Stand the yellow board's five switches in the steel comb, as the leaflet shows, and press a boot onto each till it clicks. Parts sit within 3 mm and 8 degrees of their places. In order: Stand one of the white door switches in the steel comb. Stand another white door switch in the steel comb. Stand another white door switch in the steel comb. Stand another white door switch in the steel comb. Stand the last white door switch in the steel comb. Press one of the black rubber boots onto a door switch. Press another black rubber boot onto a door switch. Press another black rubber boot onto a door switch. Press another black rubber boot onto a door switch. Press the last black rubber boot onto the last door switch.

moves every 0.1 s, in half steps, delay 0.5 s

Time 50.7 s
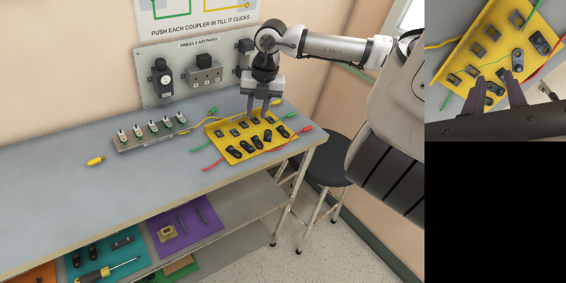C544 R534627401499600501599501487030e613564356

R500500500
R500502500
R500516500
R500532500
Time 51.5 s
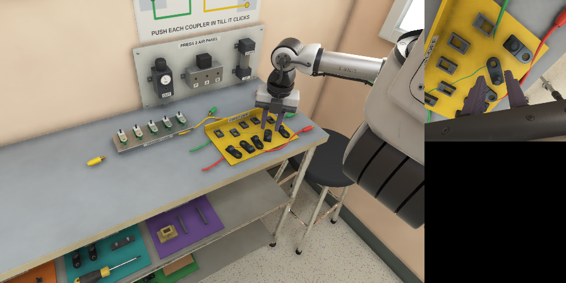C544 R543636399499600500598501479030e618568349

hold
hold
R500500500500500500470
hold
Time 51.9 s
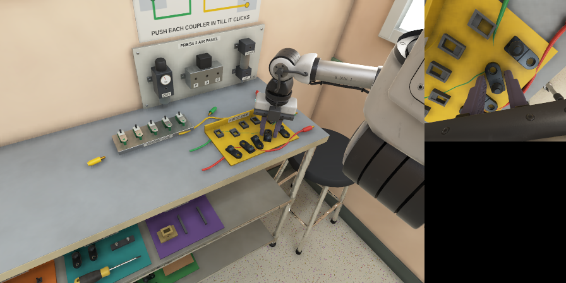C544 R543643399499600500598501479030e618571349

hold
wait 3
R500498500
R500488500
R500476500
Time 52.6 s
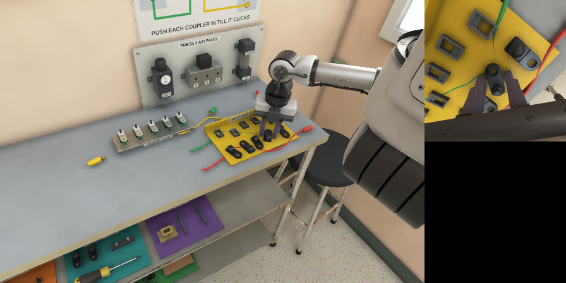C544 R543644399499600500598501479030e618572349

R500462500
R500454500
R500468500
hold
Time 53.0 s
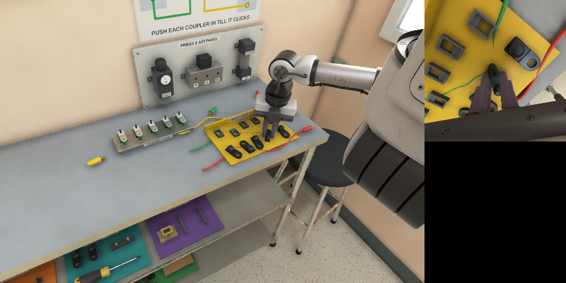C544 R543644399499600500598501479014e618572349

R500500500
hold
hold
R474488497500502500500e484502517
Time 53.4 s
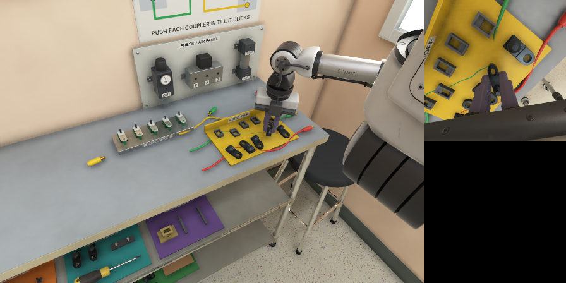C544 R543637399499600501598501479014e618568349

R446478493500508500500e469502535
R418468491499526498500e453502552
R405466491499546498500
R397468489500560500500
R395472490501568502500
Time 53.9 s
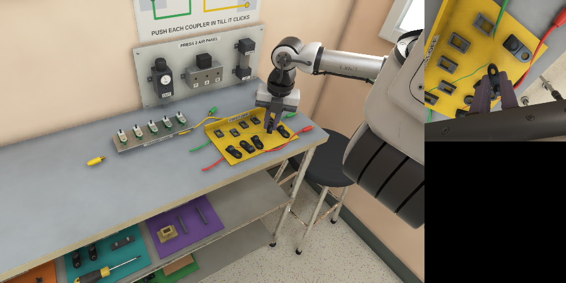C544 R543635399499600500598501479014e619567349

R394476488501576502500
R394480488498580501500
R392486489500584500500e411512550
R392490489500588500500e407514545
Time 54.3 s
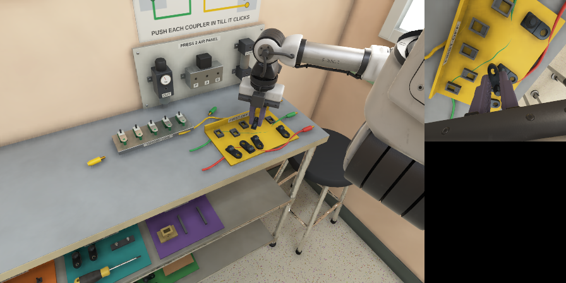C544 R529630397500600500593500463014e610567358

R392494489501590502500e405518537
R392496489501590502500
R390500489502590499500
R390502489502590499500
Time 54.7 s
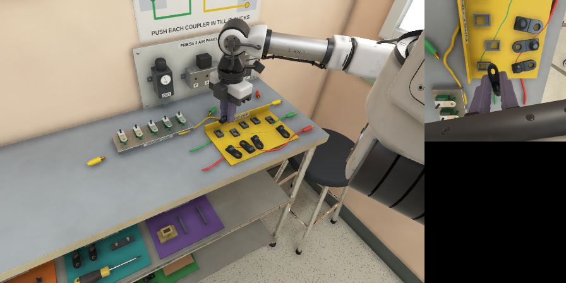C544 R507624395500600500563500422014e594568370

R392502489502586499500
R392504489502582501500
R392506489501576502500e396512502
R392508489501572502500e396512496
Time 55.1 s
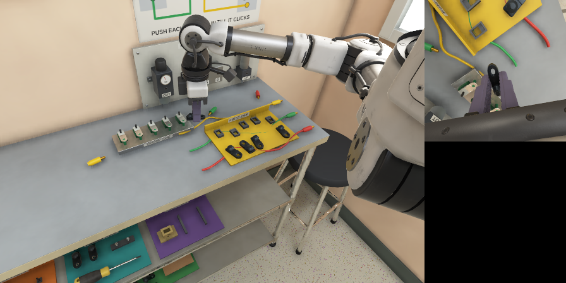C544 R485623392499600499506499400014e575571378

R396514488500564500500e397510489
R403520490502552499500
R424528492502532501500
R448532495502514501500
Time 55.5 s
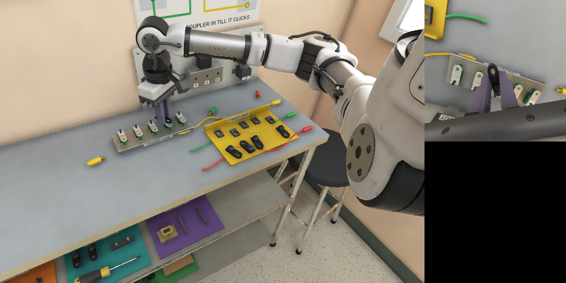C544 R463623389500600500448500414014e553572381

R477524499
hold
hold
hold
